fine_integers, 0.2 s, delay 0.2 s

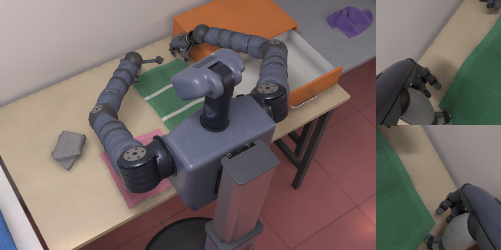R 669 -297 33, 5 -13 -99, 90 43 -2, 23, tips 15 20 124, 15 73 125, 6 43 74, -10 40 66, -21 39 60. L 668 -82 32, -2 1 -100, -92 38 2, 23, tips 15 -21 124, 15 -73 126, 6 -44 74, -10 -40 66, -21 -39 60. Base. Camera -590 557 1615, 48 -35 -80, -54 -84 4
66899,-29670,3284,16127,25645,-1331,2281,1525,2035,12391,1511,7301,12546,624,4332,7418,-993,4019,6601,-2127,3920,5997,66803,-8211,3167,17446,-26018,-302,2291,1505,-2057,12432,1548,-7336,12558,641,-4360,7409,-998,-4034,6601,-2134,-3915,5985,0,0,0

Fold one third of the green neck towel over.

67194,-28926,1840,16551,26685,-282,2258,1536,2017,12392,1548,7220,12491,592,4342,7474,-999,4054,6598,-2147,3921,5982,66710,-7869,1751,17594,-25911,-310,2252,1517,-2048,12433,1544,-7353,12560,636,-4384,7434,-1036,-4034,6589,-2113,-3914,5930,1,0,-1
